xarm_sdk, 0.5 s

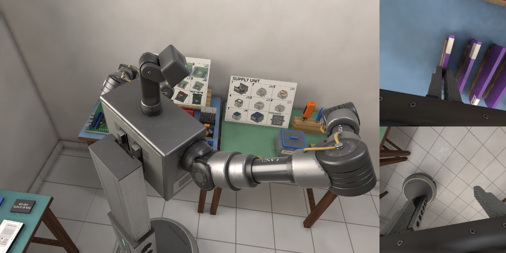R 400 -490 1320, 0 0 -100, 0 -100 0, 110. L 388 331 884, 0 0 -100, 62 -78 0, 6. Base. Camera -340 -548 2129, 50 47 -73, 72 -69 4
right.set_servo_cartesian([400.2, -490.0, 1320.4, -179.8, 0.1, 0.1])
right.set_gripper_position(850)
left.set_servo_cartesian([388.2, 330.9, 883.7, 179.9, -0.2, 38.4])
left.set_gripper_position(45)
base.move(0.0, 0.0, 0.0)

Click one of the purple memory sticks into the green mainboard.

left.set_servo_cartesian([384.8, 335.3, 904.7, 179.8, -0.1, 38.4])
left.set_gripper_position(1)
